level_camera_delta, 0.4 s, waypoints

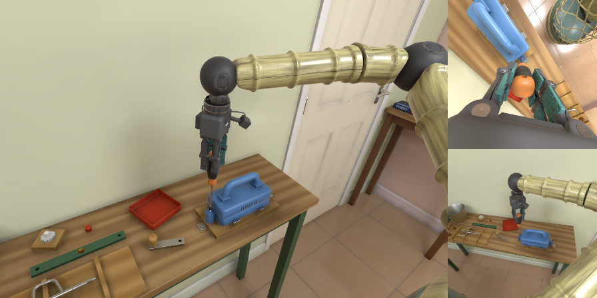R 0 410 584, -1 100 -1, -33 -1 -94, 33. Base. Camera 1514, 4 53 84, 100 -7 0

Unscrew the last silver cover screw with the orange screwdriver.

R500504501500480500467 B500500500
